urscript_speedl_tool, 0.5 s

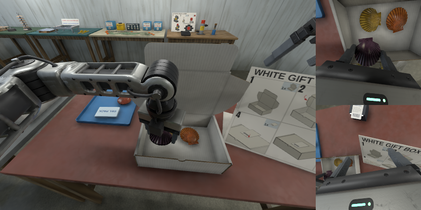R 353 119 304, -1 88 47, 100 0 2, 110. L 12 320 211, 3 100 9, 92 1 -38, 71. Base. Head 3 42. Camera 437, 0 67 74, 100 0 0

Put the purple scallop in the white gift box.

speedl(in_tool([0.000, 0.000, 0.000, 0.00, 0.00, 0.00]), a=5) # right
rq_move(0) # right
speedl(in_tool([-0.006, 0.019, 0.142, -0.02, -0.02, 0.04]), a=5) # left
rq_move(100) # left
set_base([0.000, 0.000, 0.000])
set_head([0.00, 0.00])
